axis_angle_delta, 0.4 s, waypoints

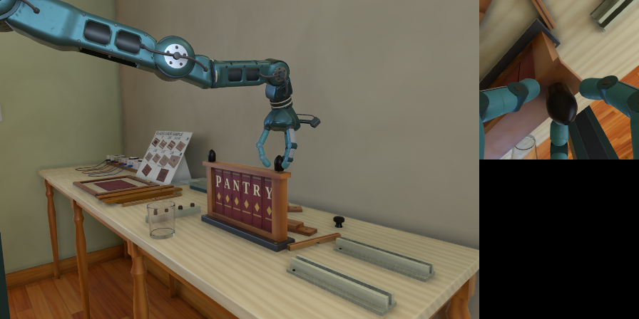R 610 306 238, -9 -19 -98, -46 -86 21, 43, tips 0 -30 152, 27 15 152, -25 15 152. Base. Camera 600 -591 364, -11 99 -13, 99 11 -2

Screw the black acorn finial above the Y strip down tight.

position: 0.0 -0.1 0.2; rotation: -0.01 -0.06 1.00 56.3; gripper: 4.3; thumb: 0.0 0.0 0.0; index: 0.0 0.0 0.0; middle: 0.0 0.0 0.0
base: 0.0 0.0 0.0
